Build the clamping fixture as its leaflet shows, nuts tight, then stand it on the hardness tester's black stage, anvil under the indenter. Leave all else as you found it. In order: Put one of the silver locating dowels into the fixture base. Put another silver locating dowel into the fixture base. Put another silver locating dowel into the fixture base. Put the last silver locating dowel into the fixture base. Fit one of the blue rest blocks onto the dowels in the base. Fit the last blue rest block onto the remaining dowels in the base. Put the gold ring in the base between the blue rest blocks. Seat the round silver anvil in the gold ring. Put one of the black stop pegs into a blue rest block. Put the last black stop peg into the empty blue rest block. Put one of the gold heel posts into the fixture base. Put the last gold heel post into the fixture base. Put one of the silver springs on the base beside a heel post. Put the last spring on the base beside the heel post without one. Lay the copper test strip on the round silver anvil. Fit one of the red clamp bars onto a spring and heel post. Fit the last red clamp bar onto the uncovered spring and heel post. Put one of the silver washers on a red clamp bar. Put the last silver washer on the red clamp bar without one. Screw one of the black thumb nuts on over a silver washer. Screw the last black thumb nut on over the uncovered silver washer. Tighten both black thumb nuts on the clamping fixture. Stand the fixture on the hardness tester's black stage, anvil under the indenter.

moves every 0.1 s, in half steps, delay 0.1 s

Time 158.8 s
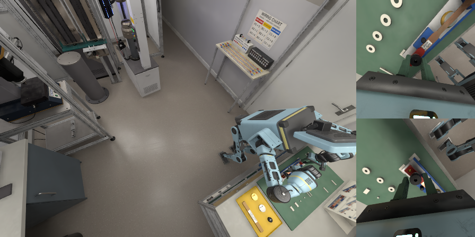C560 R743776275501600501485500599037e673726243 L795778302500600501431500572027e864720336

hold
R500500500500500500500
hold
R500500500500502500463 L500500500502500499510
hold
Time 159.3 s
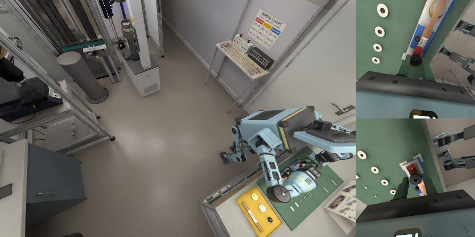C560 R743776275501600500475500597034e673726243 L795778302500600501439499579027e864721336

hold
L500500500500500500500
R500500500500524500500 L500500500500474500500
R500500500501572502500 L500500500499428498500e500490500
R500500500501604502500 L500500500499396498500
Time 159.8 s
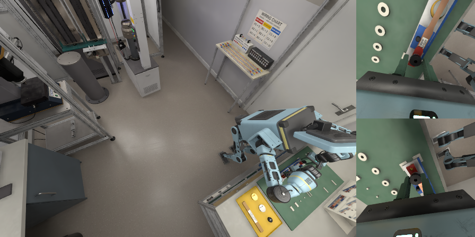C560 R743776275501600500489500599027e673726243 L795778302501600501428500569037e863720336

R500500500503614500500e498490501 L501500502500386500500e500486503
R500500500503616500500 L501502502498384501500
R500500500503616500500 L500500500497384500500
R500500500503614500500e498492501 L500500500500384500500e496490501
R500500500503614500500 L500500500500386500500
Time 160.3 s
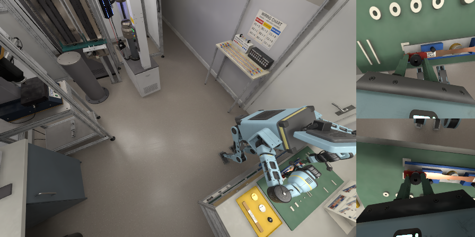C560 R743776275501600499583500556027e673724243 L795778303501600501405501469037e863717336

R500500500503616500500 L500500500500386500500e500486503
R500500500504616499500e497490502 L500500500499386498500
R500500500502616499500 L499498498499384498500
R500500500502614499500 L499500498497384500500
R500500500502616499500e497494500 L500502500498384501500e501488504
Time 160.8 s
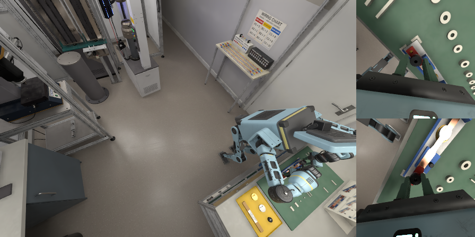C560 R743776275500600500588500452027e673722243 L795778302501600501484502401037e863714336

R500500500502616499500 L500500500498386501500
R500500500503616500500 L500498500499386498500
R500500500503614500500e498490501 L500500500499386498500e494484499
R500500500503614500500 L500500500500384500500
R500500500503616500500 L500500500498384501500
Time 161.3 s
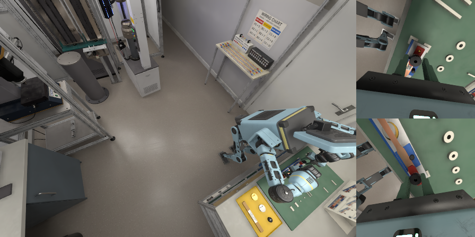C560 R743776275501600500499500400027e672719243 L795778303501600501580500440037e862710337

R500500500503616500500e498488501 L500500500497384500500e498482504
R500500500503616500500 L500500500499384498500
R500500500503616500500 L500500500500386500500
R500500500504616499500e497492502 L500500500500386500500e496486501
R500500500504614499500 L500500500500386500500
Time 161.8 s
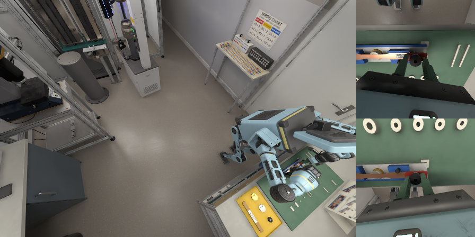C560 R743776275500600499410500455027e673717244 L795778303501600501590499543037e861706337

R500500500502616499500 L499500498499384498500e497480502
R500500500502616499500e494488502 L500500500499384498500
R500500500502616499500 L500498500497384500500
R500500500502588499510 L500500500498412501463
R500500500502542499500 L500500500500458500500
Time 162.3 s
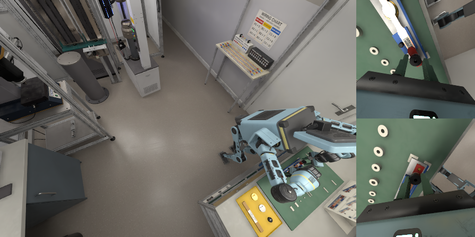C560 R743777275500600500418500557030e673714244 L795778303501600501505499600037e860702338

hold
L500500500
R500500500500474500500 L500500500500526500500
R500500500500428500500e500502500 L500500500501572502500e503506500
R500500500499396498500 L500500500503604500500
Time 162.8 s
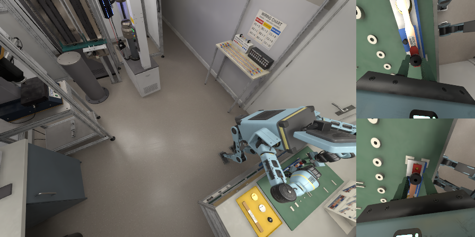C560 R743777275501600501415500553037e672715244 L795778303501600501510499600028e860703338

R500500500499384498500 L500500500502614499500
R500502500497384500500e502508499 L500500500500616500500e504514499
R500500500497386500500 L500500500501616502500
R500500500500384500500 L500500500503616500500
R500500500500384500500e499508498 L500500500502616499500
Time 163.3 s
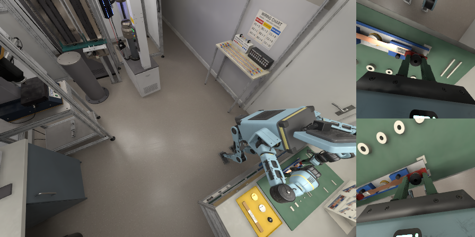C560 R743777276501600500413501450037e672718244 L795778302501600501592499538028e861707337

R500500500499384498500 L500500500502616499500
R500500500497386500500 L501500502502614499500e500510497
R500500500497386500500 L501500502502616499500
R500500500499384498500e500504500 L501500502502616499500
R500500500500384500500 L501500502502616499500e500510497
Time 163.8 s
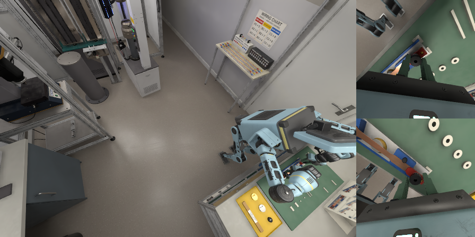C560 R743776275501600500504500400037e672720243 L795778302500600500576500435027e862711337

R500500500498384501500 L501500502502614499500
R501500502499386498500 L501500502502614499500
R500500500499386498500 L503500500502616499500e498508497
R500500500499384498500 L503500500503616498500
R500500500497384500500e499506498 L503500500503616498500
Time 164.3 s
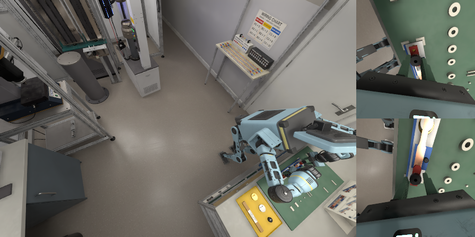C560 R743777275501600501591499458037e672723243 L795778303500600500478500403027e863715337

R502500499497386500500 L502500499502616499500
R500500500500384500500 L502500499502614499500e500508497
R500500500500384500500 L502500499502614499500
R500500500499386498500e500504500 L500500500502616499500e499506496
R501502502499386498500 L500500500502616499500
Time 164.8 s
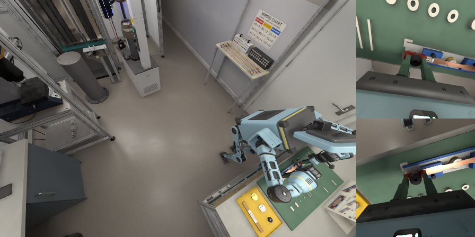C560 R743777275501600501579499561037e673725243 L795778303500600500403500475027e864718337

R500500500499386498500 L500500500502614499500
R500500500499384498500e500504500 L500500500502616499500e499506496
R500500500499384498500 L500500500502616499500
R500500500500410500500 L500500500502588499500
R500500500500458500500 L500500500500542497500
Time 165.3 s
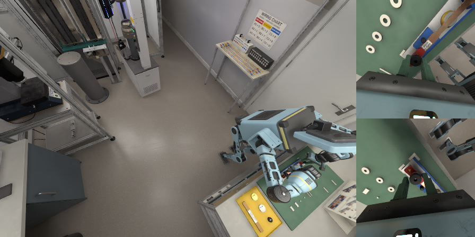C560 R743777275501600501485500599037e673727243 L795778302500600501431499573027e864721336

R500500500 L500500500500512497500
hold
R500500500500500500500
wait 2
R500500500500500500463 L500500500502500499510
hold
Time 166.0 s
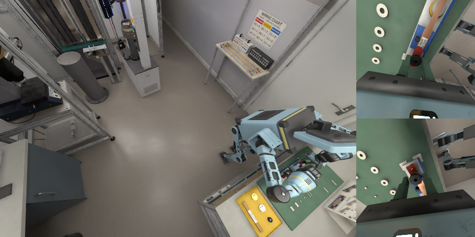C560 R743777275501600501474500597037e673727243 L795778302500600501440499580028e864721336

hold
hold
R500500500500526500500 L500500500499472498500
R500500500500572500500e501490502 L500500500499426498500e500488500
R500500500501604502500 L500500500498396501500
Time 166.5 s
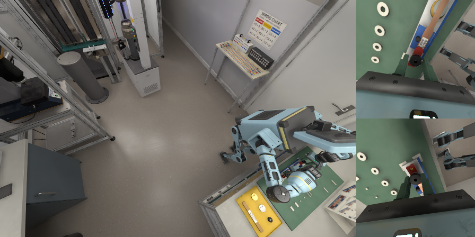C560 R743777275501600500489500599027e673726243 L795778302501600501428500569037e863720336

R500500500501614502500 L500500500498386501500e501488502
R500500500501616502500 L501500502500386500500
R498500501503616500500e498490501 L500500500499386498500
R500500500503614500500 L500500500499384498500e497486500
R500500500503616500500 L500500500500384500500
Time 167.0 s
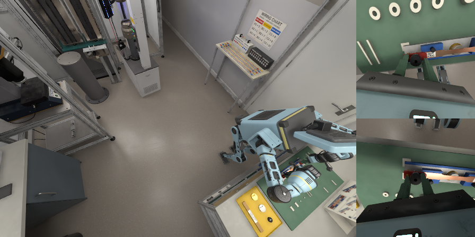C560 R743777275501600499583500556027e673724243 L795778302501600501405502469037e863717336

R500500500503616500500 L500500500498386501500
R500500500504616499500e498494501 L500500500498386501500e500488503
R500500500504616499500 L500500500500384500500
R500500500503616500500 L500500500499384498500
R500500500503614500500e498490501 L500500500499386498500e498484501
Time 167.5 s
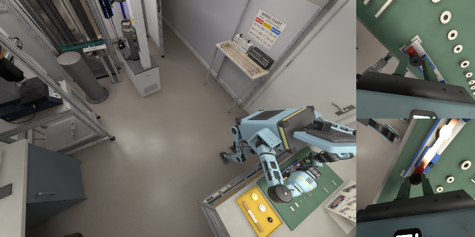C560 R743777275501600500588499452027e673722243 L795778303501600502484502401037e863714336

R500500500503614500500 L500500500498386501500
R500500500503616500500 L500500500498384501500
R500500500503616500500e498490501 L500500500499384498500e498486501
R500500500503616500500 L500500500499384498500
R500500500503616500500 L500500500500386500500e497482502
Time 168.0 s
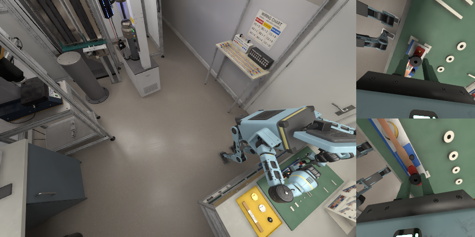C560 R743777275501600499498499400027e673719243 L795778303501600501580500440037e862711337

R500500500504616499500 L502500499500386500500
R500500500504614499500e497492502 L499500498499384498500
R502500499504614499500 L499500498499384498500
R502500499502616499500 L500500500497386500500e498484504
R502500499502616499500e497486502 L500500500498386501500
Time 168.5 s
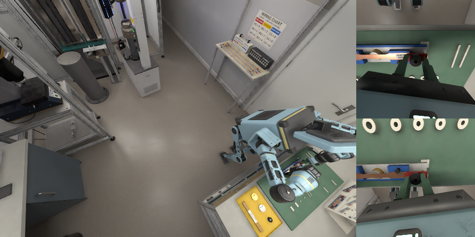C560 R743777276500600500411500455027e673717244 L795778302501600501590498544037e861706337

R500500500502616499500 L500500500500386500500
R500500500502616499500 L500500500500384500500e493482500
R499500498502614499500 L499500498500384500500
R499500498502588499510 L500498500499410498463
R499500498502544499500 L500500500500458500500
